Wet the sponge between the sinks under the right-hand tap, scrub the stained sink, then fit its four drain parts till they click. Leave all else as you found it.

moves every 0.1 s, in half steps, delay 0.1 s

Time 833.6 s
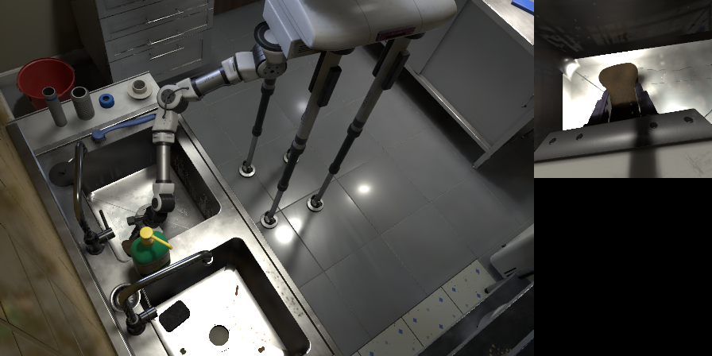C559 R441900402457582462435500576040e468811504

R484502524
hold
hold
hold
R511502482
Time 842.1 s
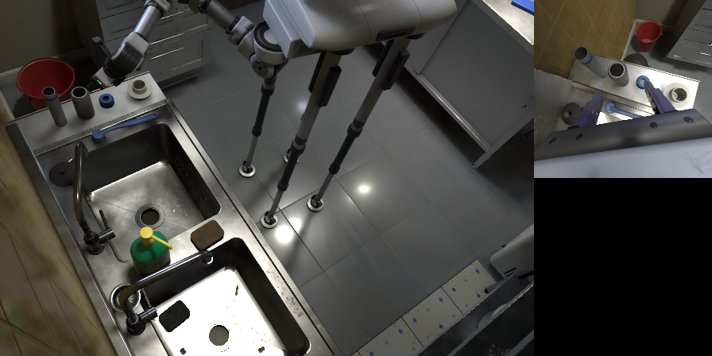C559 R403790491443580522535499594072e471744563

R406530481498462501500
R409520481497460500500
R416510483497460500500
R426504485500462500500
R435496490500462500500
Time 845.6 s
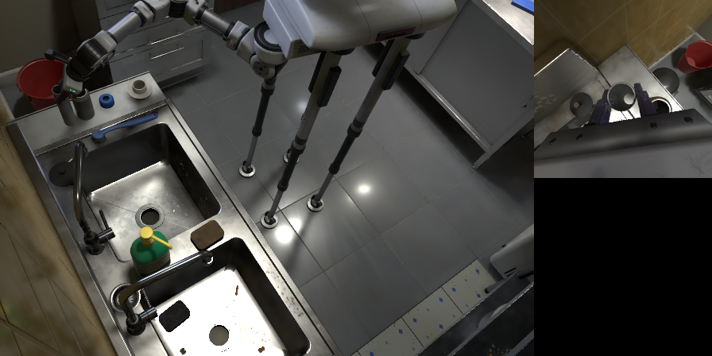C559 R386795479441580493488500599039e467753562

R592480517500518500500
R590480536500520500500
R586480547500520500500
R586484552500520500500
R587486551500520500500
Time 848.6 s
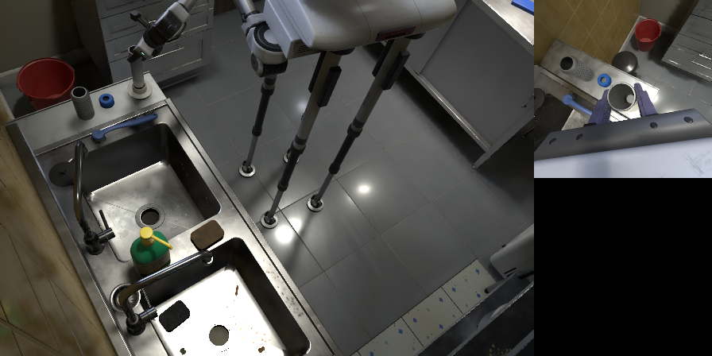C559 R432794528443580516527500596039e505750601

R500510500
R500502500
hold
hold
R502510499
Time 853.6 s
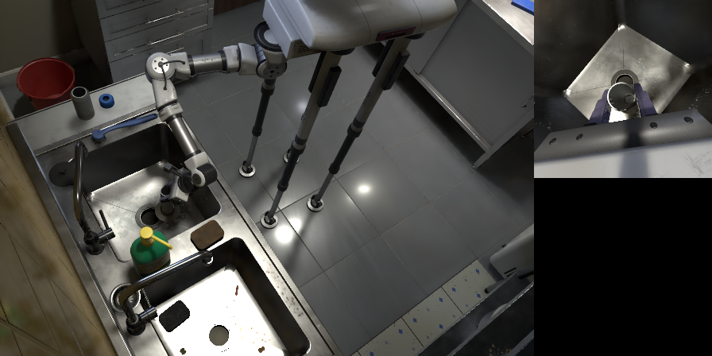C559 R467855430441580506510500600039e460772499

hold
R477502499
R452508497
R435512499
R434514497
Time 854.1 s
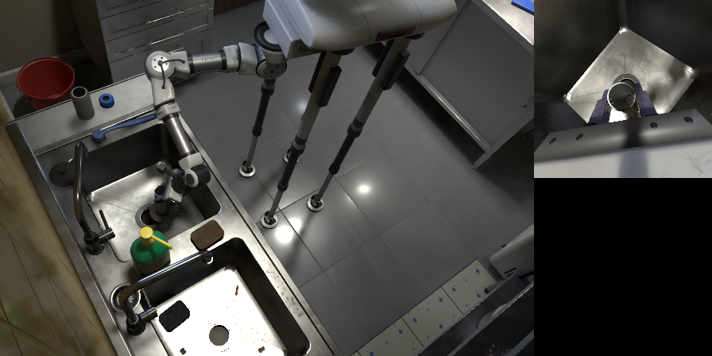C559 R458857430441580506510500600039e460772502

R449518497
R469524498
R487530501
R496532501
R500530500
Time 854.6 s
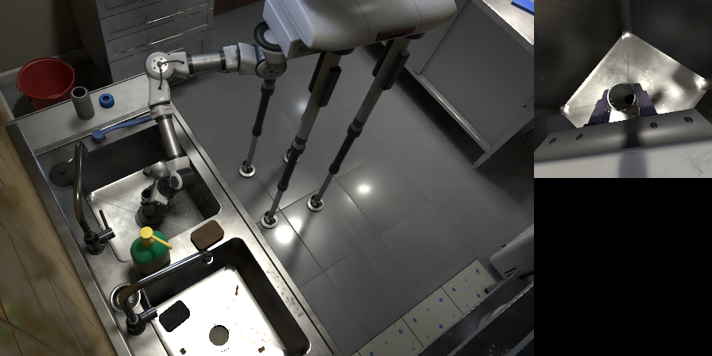C559 R450864429441580506510500600039e460776503

R503530500502500499500
R502528499
R502524499
R501512502
hold
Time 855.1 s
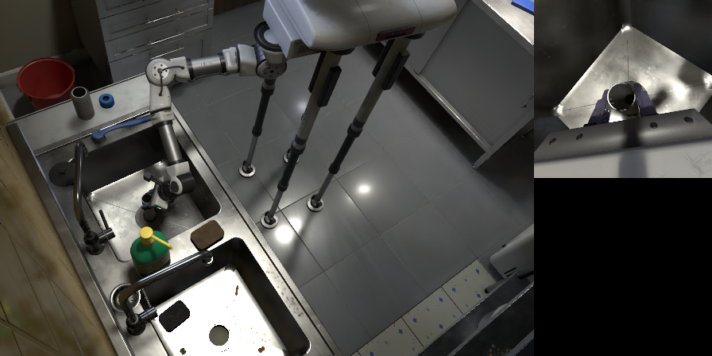C559 R450870429441580505510501600039e460780502

hold
R501506502
hold
R501504502
R501502502502500499533
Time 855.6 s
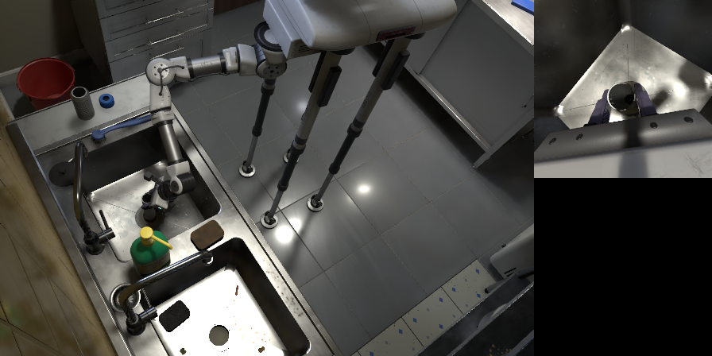C559 R450870429441580505510501600039e460780502

hold
R501500502
hold
hold
hold
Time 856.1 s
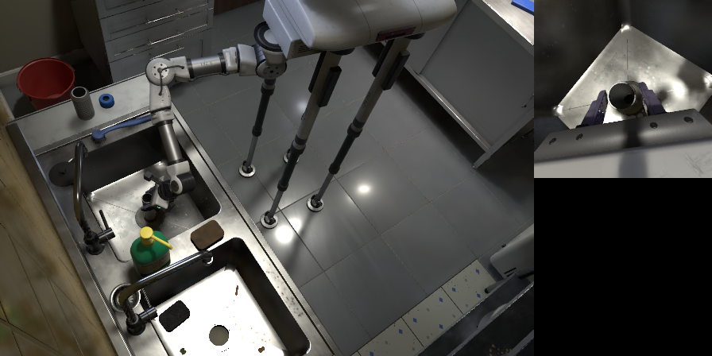C559 R450870429441581506510500600069e460780502

hold
hold
hold
hold
R500476500
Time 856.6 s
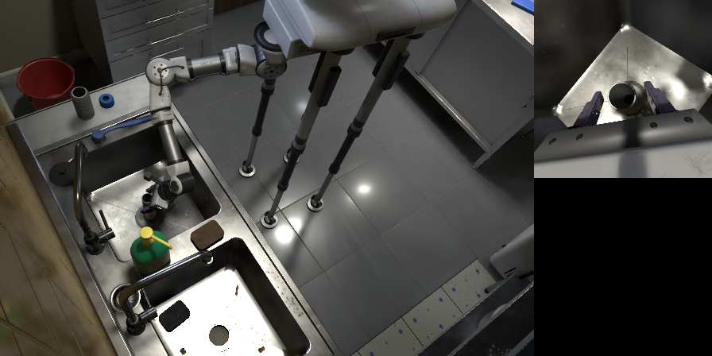C559 R450870429441581506510500600072e460780502

R498450501
R492432509
R483426520500498500500
R471426536
R461430553500498500516
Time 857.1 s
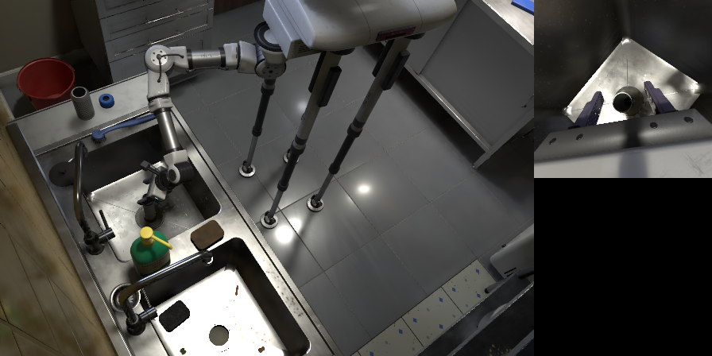C559 R446851435441581505509500600072e458769510

R453434562500498500500
R452438566502498499500e502444584
R452438566502498499500e507444584
R453438565499496498500e514446583
R452440566
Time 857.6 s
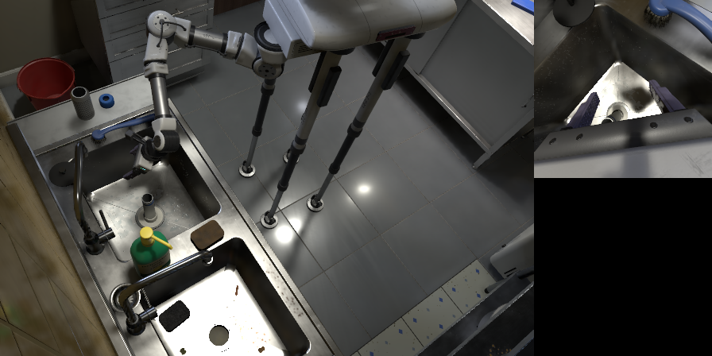C559 R433834453442581503506500600088e459754533

R452440566500496500500
R452440566
R452442566500496500500
R449444569500496500500e529494581
R447446570500496500500e530504583
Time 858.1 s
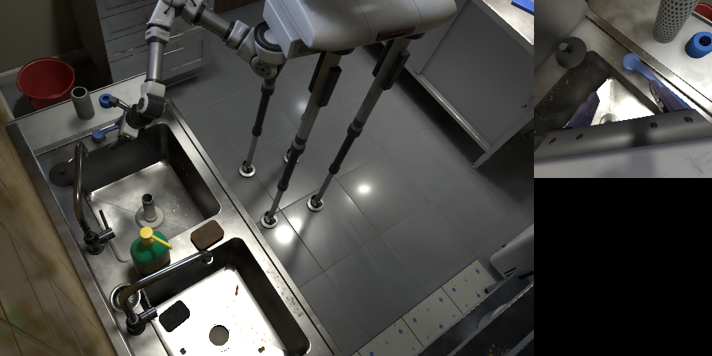C559 R420818471442581501502500600088e466746554

R444450570499494498500
R443452569500492500500
R440458568502492499500
R436464570502490499500
R434470564499486498500
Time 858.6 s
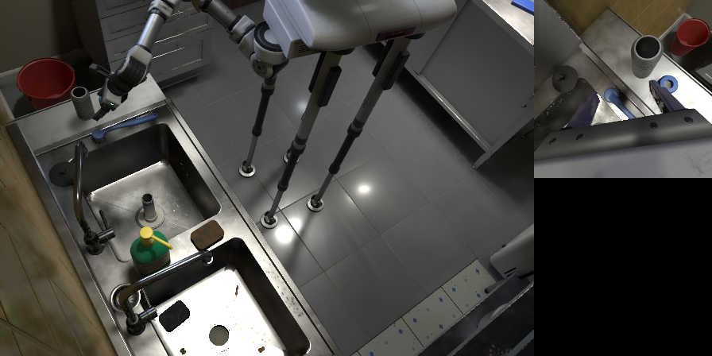C559 R405808488443582498495499600088e475744571

R435476557499484498500
R446486542500484500500
R463494525500486500500
R481498512
hold
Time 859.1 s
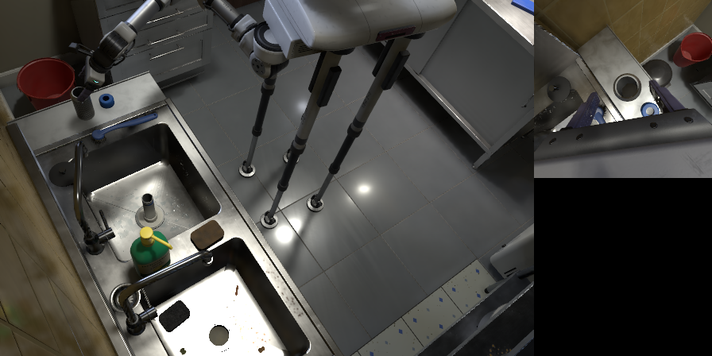C559 R393804497444582490483500598088e479746577

hold
hold
hold
R490522498
R482542497
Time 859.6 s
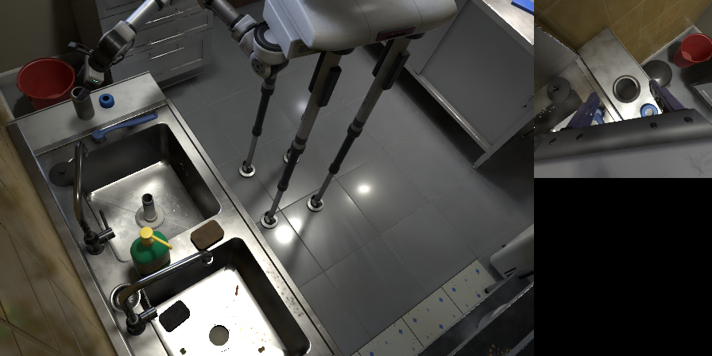C559 R392805497444582490483500599088e478747576

R480550499
R487548501500500500460
R493540501500500500460
R497534500500500500460
R500518500
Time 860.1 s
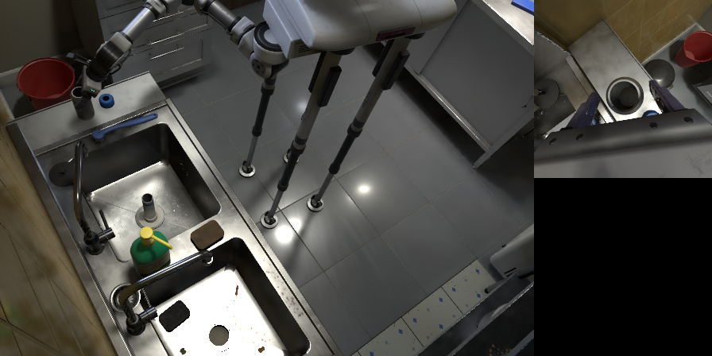C559 R389818497444582490483500599069e475754575

R500506500500500500460
R500500500500500500460
R500500500500500500490
R500500500500500500490
R500500500500500500490
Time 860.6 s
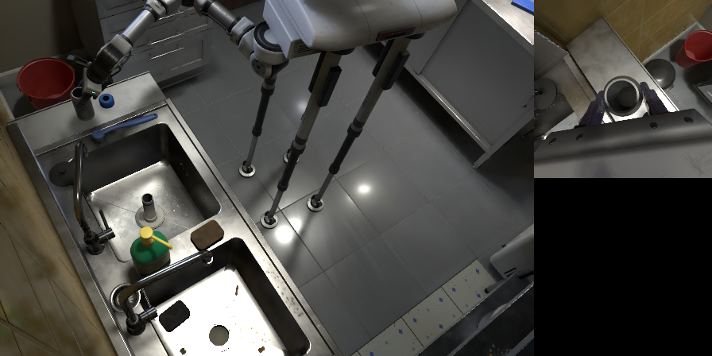C559 R389818497444582490483500599059e475754575

hold
hold
hold
hold
R503474497
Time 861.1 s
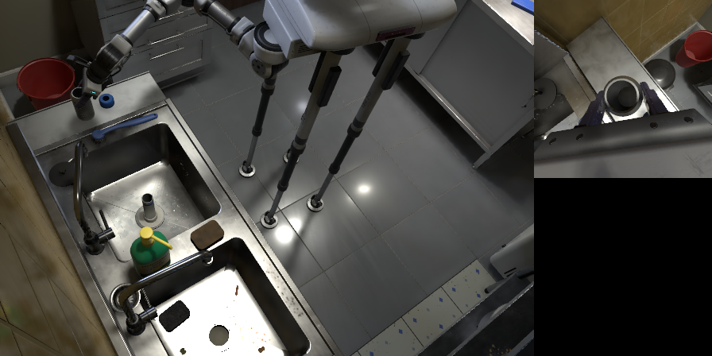C559 R389818497444582490483500599059e475754575

R508448491
R524436473501504502500
R543438452501506502500
R557450434500506500500e495454467
R564464428500508500500e487478467
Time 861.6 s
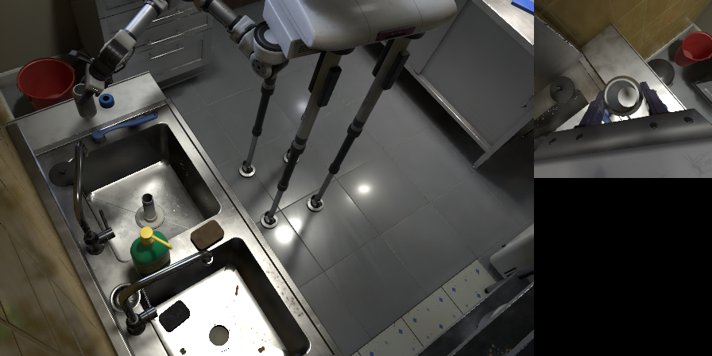C559 R397804488443582492486500599059e475744571

R569476424500508500500e477502464
R569486424e476500457
R569498424500504500500e476492449
R572510424500504500500
R570526425500504500500
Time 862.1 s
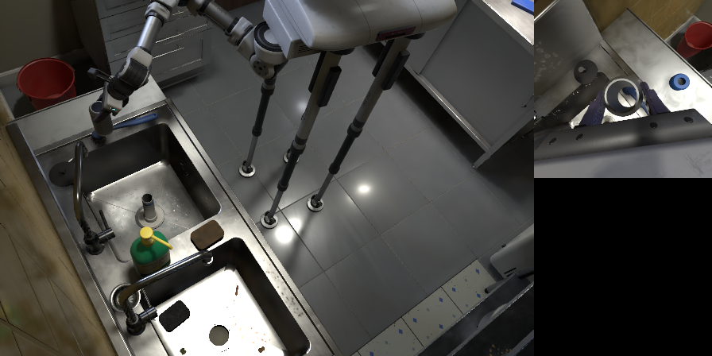C559 R417801467443582495492500600059e469743559

R564540428500504500500
R561550430500506500500
R559558434502506499500
R558560436502508499500
R558560436500510500500
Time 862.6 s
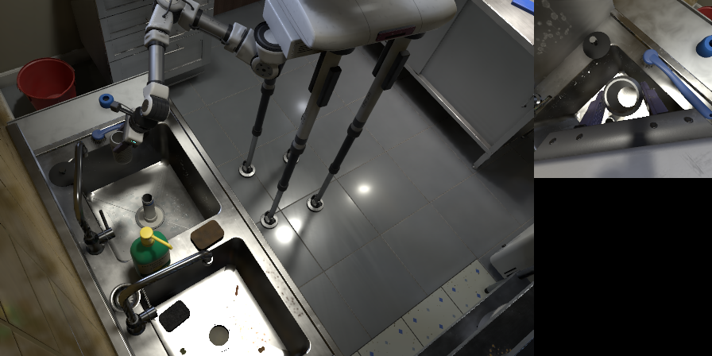C559 R433815449443582499497499600059e461748538

R558558433500510500500
R558556433500510500500
R556556437500510500500e496524405
R552556444500510500500e501520414
R535548461499508498500
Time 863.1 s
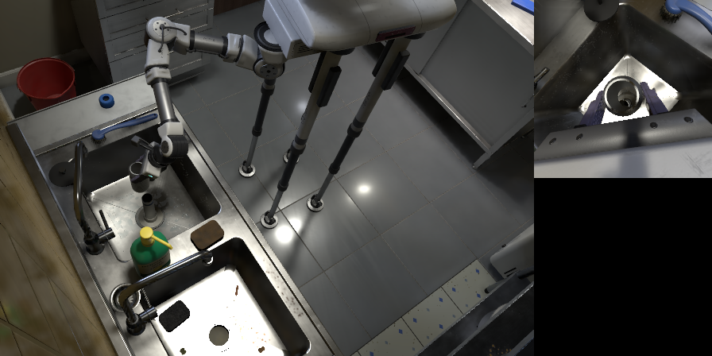C559 R448831432443582505507499600059e459756513

R518540479
R508522493
R503506500500500500500
hold
hold
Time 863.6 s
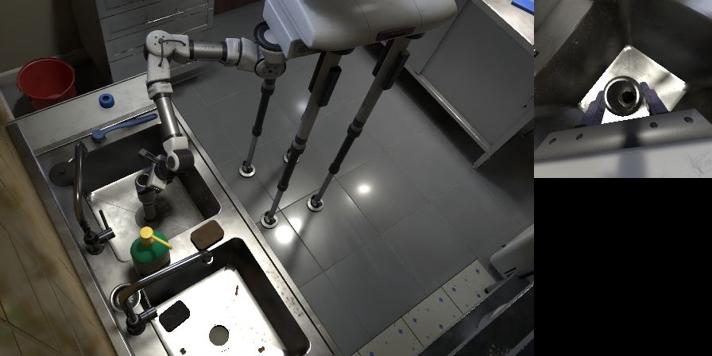C559 R451836430444582505509500600059e459760509

hold
R500516500
R500536497
R500552497
R500560500
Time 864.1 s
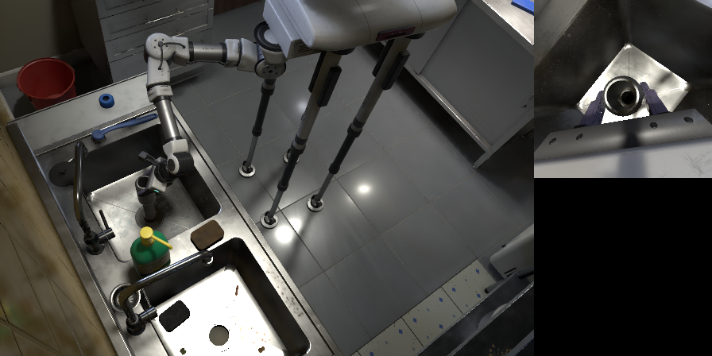C559 R451843429444582506509500600059e459763508

R501572502
R503582500
R502578499
R500566500
R501552502
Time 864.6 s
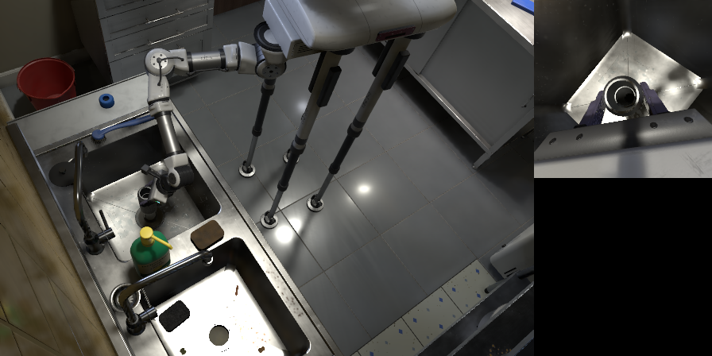C559 R451863429444582505509500600059e459775504

R501542502
R500536500
R502530499
R502518499
R500504500
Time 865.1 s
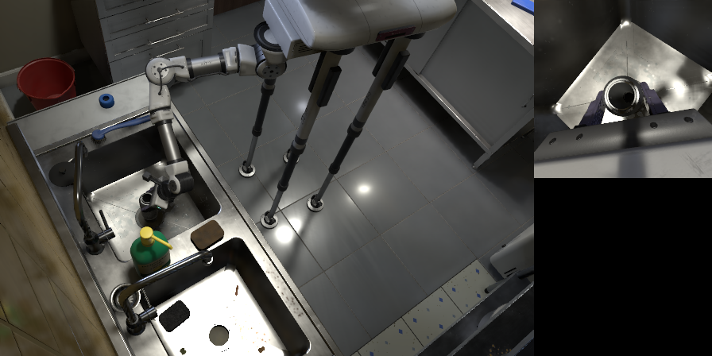C559 R451872429444582505509500600059e460781503

hold
hold
R500512500501500502500
R500524500
R501532502
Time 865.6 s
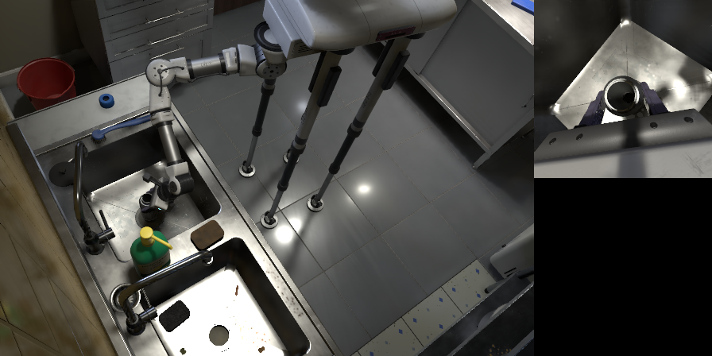C559 R451875429443582506509499600059e460783502

R501530502
R500528500
R500526500e503510492
R500516500
hold
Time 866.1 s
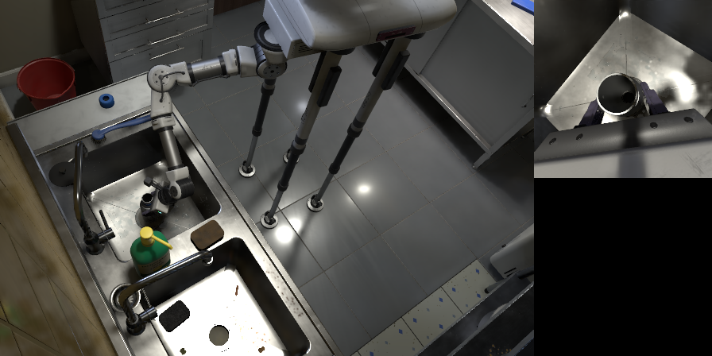C559 R451880429443582505509500600059e461786500

hold
R500506500
R500504500502500499523
R500502500
hold
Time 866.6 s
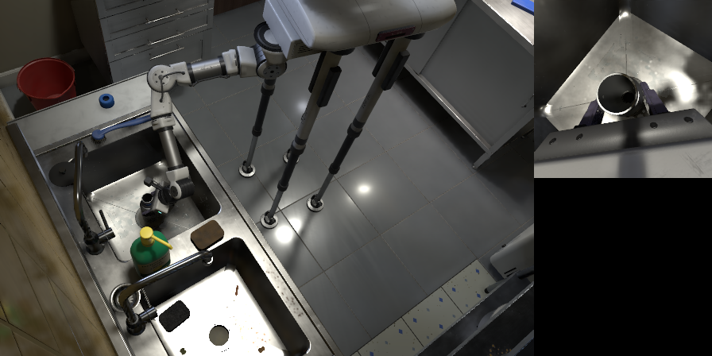C559 R451880429443582506509500600059e461786500

hold
hold
hold
hold
hold
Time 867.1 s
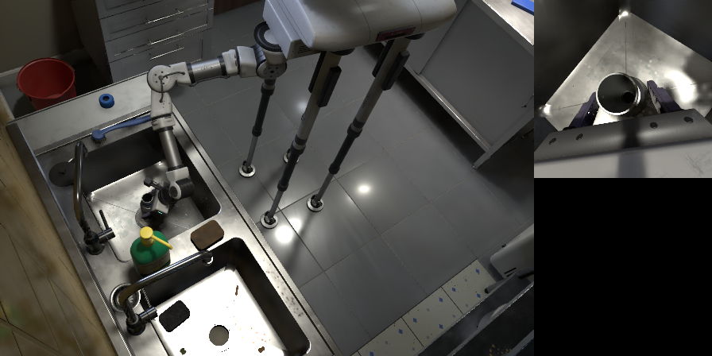C559 R451880429443582506509499600082e461786500

R500472500
R500446500
R498428501
R497424503
R487420519
